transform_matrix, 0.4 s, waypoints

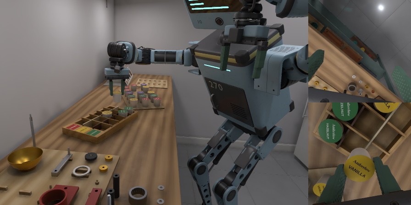R 570 -249 121, 0 -1 -100, 100 -6 0, 44. L 385 310 327, 0 0 -100, 0 100 0, 110. Base. Camera 888 750 421, -44 -84 -31, -89 45 5
right matrix: 0.058 0.998 -0.002 0.570 0.998 -0.058 -0.007 -0.249 -0.007 -0.001 -1.000 0.121; gripper: 0.044
left matrix: -1.000 0.000 0.000 0.385 0.000 1.000 0.001 0.310 0.000 0.001 -1.000 0.327; gripper: 0.110
base: 0.000 0.000 0.000

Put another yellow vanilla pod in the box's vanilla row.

right matrix: 0.107 0.994 0.008 0.604 0.994 -0.107 -0.009 -0.202 -0.008 0.008 -1.000 0.120; gripper: 0.042
left matrix: -1.000 0.000 0.000 0.385 0.000 1.000 0.000 0.311 0.000 0.000 -1.000 0.327
